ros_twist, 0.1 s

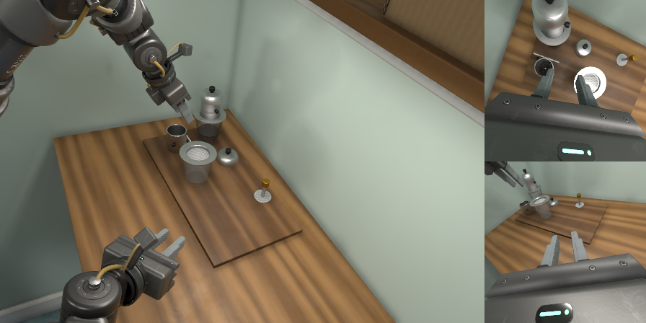R 474 198 138, 27 89 -36, 96 -29 0, 24. L 406 553 171, 32 33 -89, 70 -71 -1, 43. Camera 587 -217 710, -2 76 -65, 98 13 13

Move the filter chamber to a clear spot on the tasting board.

right_twist: {linear: {x: 0.000, y: 0.000, z: 0.000}, angular: {x: 0.00, y: 0.00, z: 0.00}}
right_gripper: {position: 0.024}
left_twist: {linear: {x: 0.000, y: 0.000, z: 0.000}, angular: {x: 0.00, y: 0.00, z: 0.00}}
left_gripper: {position: 0.043}
